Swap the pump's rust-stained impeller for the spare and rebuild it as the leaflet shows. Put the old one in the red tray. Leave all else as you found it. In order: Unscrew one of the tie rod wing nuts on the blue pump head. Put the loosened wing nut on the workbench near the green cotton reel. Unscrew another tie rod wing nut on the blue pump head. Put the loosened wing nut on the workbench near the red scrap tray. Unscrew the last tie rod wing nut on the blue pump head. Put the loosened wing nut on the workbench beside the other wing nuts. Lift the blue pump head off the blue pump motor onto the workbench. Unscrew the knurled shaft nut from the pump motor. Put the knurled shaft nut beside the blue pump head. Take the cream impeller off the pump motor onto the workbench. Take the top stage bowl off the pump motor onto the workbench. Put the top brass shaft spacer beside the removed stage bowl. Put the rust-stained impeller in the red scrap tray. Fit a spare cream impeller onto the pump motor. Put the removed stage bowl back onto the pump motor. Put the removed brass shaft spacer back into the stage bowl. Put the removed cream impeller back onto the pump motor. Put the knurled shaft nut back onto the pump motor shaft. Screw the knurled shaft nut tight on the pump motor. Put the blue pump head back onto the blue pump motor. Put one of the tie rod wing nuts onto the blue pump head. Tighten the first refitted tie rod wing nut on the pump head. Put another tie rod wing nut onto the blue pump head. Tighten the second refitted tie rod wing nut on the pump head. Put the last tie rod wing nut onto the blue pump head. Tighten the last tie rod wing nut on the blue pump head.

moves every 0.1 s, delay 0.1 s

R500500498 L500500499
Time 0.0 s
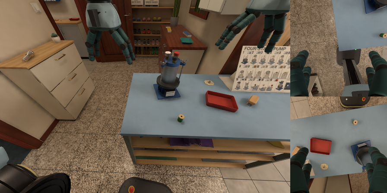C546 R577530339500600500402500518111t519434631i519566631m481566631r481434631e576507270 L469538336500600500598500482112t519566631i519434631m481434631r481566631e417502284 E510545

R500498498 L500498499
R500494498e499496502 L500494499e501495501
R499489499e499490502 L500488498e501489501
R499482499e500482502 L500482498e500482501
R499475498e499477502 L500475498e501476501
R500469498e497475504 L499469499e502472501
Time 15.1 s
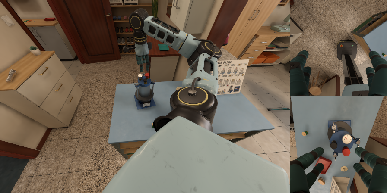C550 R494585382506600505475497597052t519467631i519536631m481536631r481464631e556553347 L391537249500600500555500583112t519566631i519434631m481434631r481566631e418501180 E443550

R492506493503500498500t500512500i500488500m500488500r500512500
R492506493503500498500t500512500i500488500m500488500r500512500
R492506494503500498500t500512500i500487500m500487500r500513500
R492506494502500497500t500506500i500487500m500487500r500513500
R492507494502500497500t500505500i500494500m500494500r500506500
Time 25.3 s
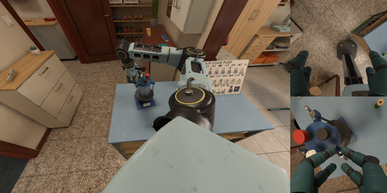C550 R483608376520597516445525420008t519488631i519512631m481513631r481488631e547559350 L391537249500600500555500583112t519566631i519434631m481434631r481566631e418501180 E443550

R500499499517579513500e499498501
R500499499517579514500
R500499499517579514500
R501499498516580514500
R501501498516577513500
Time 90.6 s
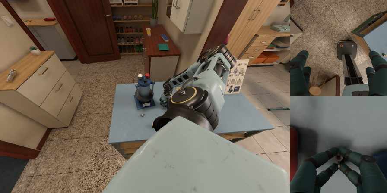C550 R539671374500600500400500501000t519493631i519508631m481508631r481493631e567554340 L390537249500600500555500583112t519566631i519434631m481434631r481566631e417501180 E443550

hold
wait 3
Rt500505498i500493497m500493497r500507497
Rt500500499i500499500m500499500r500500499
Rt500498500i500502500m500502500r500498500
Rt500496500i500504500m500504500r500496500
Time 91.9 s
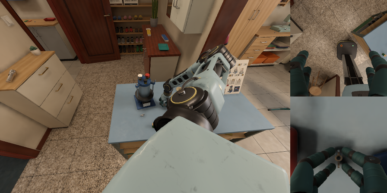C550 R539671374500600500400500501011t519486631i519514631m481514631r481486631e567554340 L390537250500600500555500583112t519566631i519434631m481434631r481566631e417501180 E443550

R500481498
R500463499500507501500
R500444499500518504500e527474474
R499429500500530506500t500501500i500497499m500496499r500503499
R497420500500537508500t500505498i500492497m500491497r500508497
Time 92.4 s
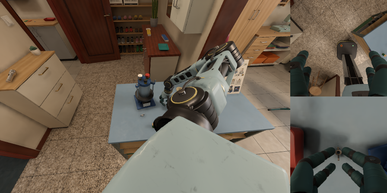C550 R539660374499600500401499511011t519486631i519514631m481514631r481486631e574546333 L390537249500600500555500583112t519566631i519434631m481434631r481566631e417501180 E443550

R494416500499541509500t500501500i500497499m500497499r500503499
R491415502498543510500t500504499i500493498m500494498r500506498
R486415504496543510500t500498502i500503502m500503502r500497502
R482416506495543510500t500498501i500504502
R475419508494543510500t500498501
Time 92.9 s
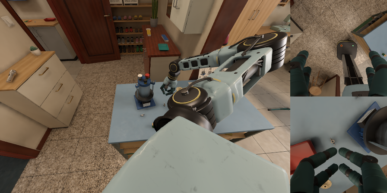C550 R535628376488599503422488561004t519489631i519509630m481509630r481491630e582536319 L390537250500600500555500583112t519566631i519434631m481434631r481566631e417501180 E443550

R468422510493543511500
R460432513493540510500
R453446515493535509500m500501500
R455467515495526507500
R462490512
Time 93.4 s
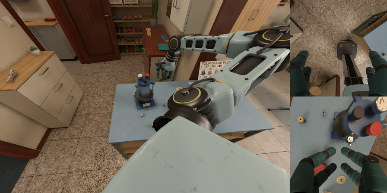C550 R521601381478597505466488593008t519487631i519512631m481512631r481488631e580534321 L390537250500600500555500583112t519566631i519434631m481434631r481566631e417501181 E443550

R474504508
hold
R494503500500501501500
hold
hold
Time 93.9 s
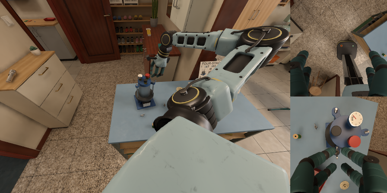C550 R513601384475597505475489596008t519487631i519512631m481512631r481488631e578535325 L391537249500600500555500583112t519566631i519434631m481434631r481566631e417501180 E443550

R500500499
hold
R501504499
R501512499
R501521499
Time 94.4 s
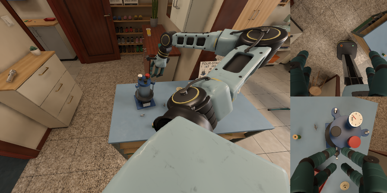C550 R513603384475597505475489596008t519487631i519512631m481512631r481488631e578536326 L390537250500600500555500583112t519566631i519434631m481434631r481566631e417501180 E443550

R501528499
R500529499
R500526499
R500518499503489500500
R501510498509469499500e501507501
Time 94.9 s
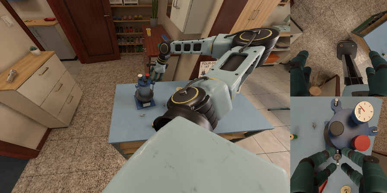C550 R513613384475597504473489596008t519487631i519512631m481512631r481488631e576537328 L390537250500600500555500583112t519566631i519434631m481434631r481566631e417501180 E443550

R500504498514449498500e502508500
R500501498517437497500e503510500
R500500499518432497500
R500500499518430497500
R500499499519430497500r500502499
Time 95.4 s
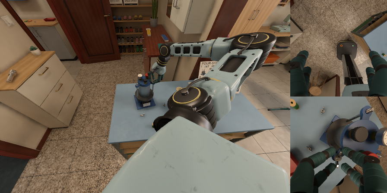C550 R513614384474597505419476554010t519487631i519514632m481512631r481486632e577540328 L390537250500600500555500583112t519566631i519434631m481434631r481566631e417501180 E443550

R501499499519430497500i500498499
R500498499519430497500r500503499
R501499498519430496500
R500499498519429496500i500497499r500504498
R501499498519429496500
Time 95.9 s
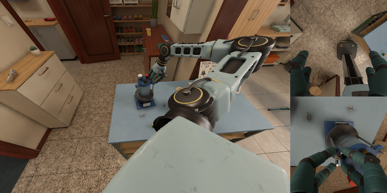C550 R513614384474596505411478461010t519487631i519514631m481512631r481486632e578542328 L390537250500600500555500583112t519566631i519434631m481434631r481566631e417501180 E443550

R500499499519429497500
R500499499519430497500i500497499r500503499
R500499499519430497500i500496499
R501499498519430496500e501506500
R501494498515444497500
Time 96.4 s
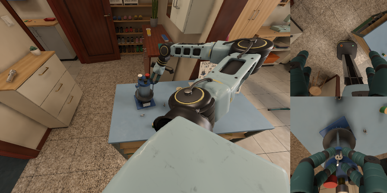C550 R513614384474596505481500402009t519487631i519513631m481512631r481488630e578543328 L390537250500600500555500583112t519566631i519434631m481434631r481566631e417501180 E443550

R501484499508469498500
R500480499499503500500r500501500
R500483499491536502500r500499501
R500491499485560503500
R500496499481572504500i500501500r500498501
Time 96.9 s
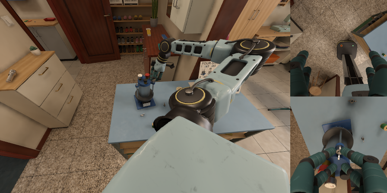C550 R513609384475597505497504400007t519487631i519511631m481512631r481489631e579543327 L390536250500600500555500583112t519566631i519434631m481434631r481566631e417501180 E443550

R500498499480577504500e499496500
R501499498479579504500
R501499498479579504500
R501499498479579504500
R500499499479579504500
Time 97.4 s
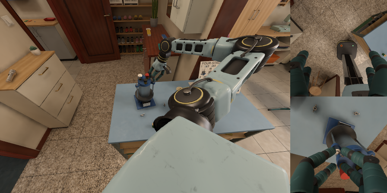C550 R513608384474597505414479454008t519487631i519512631m481512631r481487631e579541326 L390536250500600500555500583112t519566631i519434631m481434631r481566631e417501180 E443550

R500499498479580504500
R500499499479580504500
R500499498479580504500e498495501
R500499499479580504500
R500499498479579504500
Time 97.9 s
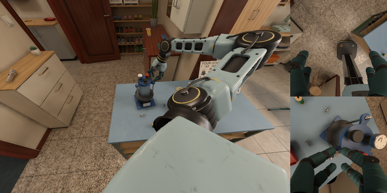C550 R513609384475597505430478568008t519487631i519512631m481512631r481487631e578538327 L390537250500600500555500583112t519566631i519434631m481434631r481566631e417501180 E443550

R501505498482570503500
R501514498486552503500
R501518499495521501500
R500514499504484500500
R500507499513454498500
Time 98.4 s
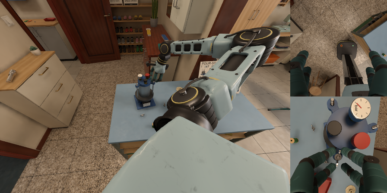C550 R513613384475597505482491598008t519487631i519512631m481512631r481486632e577537328 L390537250500600500555500583112t519566631i519434631m481434631r481566631e417501180 E443550

R500502499517436497500i500501500r500502499
R500501499519429496500
R500500499519426496500r500503499
R500500499520426497500r500504499
R500499499520425497500
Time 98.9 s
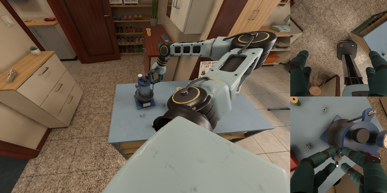C550 R513614384475597505416475548010t519487631i519514631m481512631r481485632e577539328 L390537250500600500555500583112t519566631i519434631m481434631r481566631e417501180 E443550

R501499498520426497500i500498501
R500499498520426496500i500498500r500504498
R500499498520426496500i500497500
R500499498520425496500i500496499r500504498e502509500
R501499499520425496500
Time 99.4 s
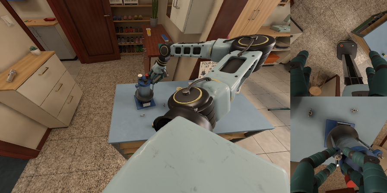C550 R513614384474597505422482440010t519487631i519514632m481512631r481487631e578541327 L390537250500600500555500583112t519566631i519434631m481434631r481566631e417501180 E443550

R501499499520426496500
R501499499520426496500i500497499
R500499498520426497500i500496499r500503500
R500499498517437497500r500502500
R500499499511459498500
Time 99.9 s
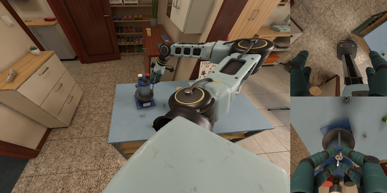C550 R513614384474597505507507400009t519487631i519513632m481512631r481489631e579543327 L390536250500600500555500583112t519566631i519434631m481434631r481566631e417501180 E443550

Ri500497499r500501500
R500499499502492500500
hold
Ri500498498
Rr500501500
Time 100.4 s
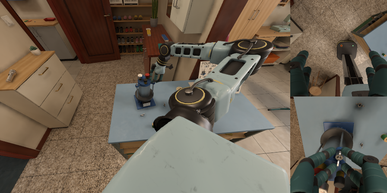C550 R513614384474596505525511404009t519487631i519513631m481512631r481489631e578544327 L390536250500600500555500583112t519566631i519434631m481434631r481566631e417501180 E443550

Rr500500501
R501494498499503500500r500499500
R501484498498508500500
R501480498494523501500
R500484498489544502500i500498500
R500491499484562503500i500500501
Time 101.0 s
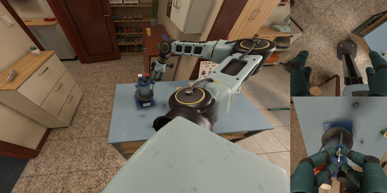C550 R513609384474597505505507400007t519487631i519511630m481512631r481488631e579543326 L390536250500600500555500583112t519566631i519434631m481434631r481566631e417501180 E443550

R500496499481573503500i500502501e499498501
R500498499479577504500
R500499498479579504500
R500499498479579504500
R501499498479579504500
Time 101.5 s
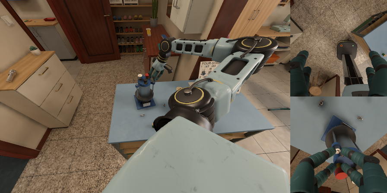C550 R513609384474597505419481445009t519487631i519512631m481512631r481488631e579541326 L390537250500600500555500583112t519566631i519434631m481434631r481566631e417501180 E443550

R500499499479579504500
R500499499479580504500
R500499499479580504500
R501499499479580504500
R501499498479580504500
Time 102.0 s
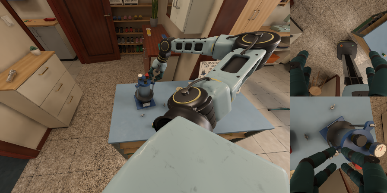C550 R513609384475597505417476550009t519487631i519513631m481512631r481488631e578538327 L390537250500600500555500583112t519566631i519434631m481434631r481566631e417501180 E443550

R501499498479579504500
R501505498482569503500
R500514498486552503500
R500518499495521501500
R500514499504484499500
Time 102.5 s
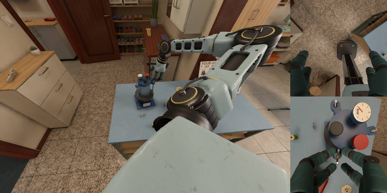C550 R513612384474597505483491598009t519487631i519513631m481512631r481488631e576535328 L390537250500600500555500583112t519566631i519434631m481434631r481566631e417501180 E443550

R500507499513454498500
R500502498517436497500
R500500498519429497500e504512500
R500499499519427497500
R500500499519426497500i500499500
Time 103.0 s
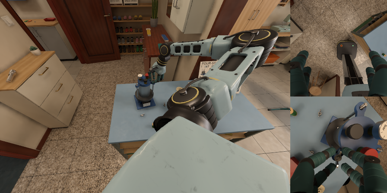C550 R513614384474597505427477565010t519487631i519514631m481512631r481486631e577538328 L390537250500600500555500583112t519566631i519434631m481434631r481566631e417501180 E443550

R500499499520426496500
R501499498520425496500i500498500r500503499
R501499498520425496500
R501499498520425497500i500497500r500504499
R500499499520426497500i500496499
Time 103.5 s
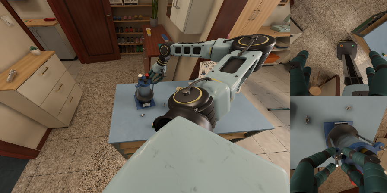C550 R513614384474597505412479458011t519487631i519515632m481512631r481486631e578541327 L390537250500600500555500583112t519566631i519434631m481434631r481566631e417501180 E443550

R500499499520426497500r500504499
R500499499520426496500i500496499
R501499499520426496500i500496499
R501499498520426496500
R501494498516440497500
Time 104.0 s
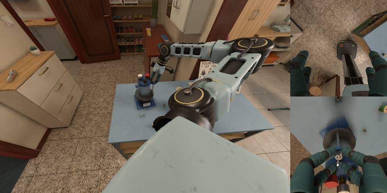C550 R513614384475597505479499402009t519487631i519513632m481512631r481488631e578542328 L390537250500600500555500583112t519566631i519434631m481434631r481566631e417501180 E443550

R500484498509467499500i500497498
R500480499500502500500e503503497
R500483499491536502500r500499500e501499498
R500491499484560503500i500498499e500497499
R500496499481572504500i500501501e499495500
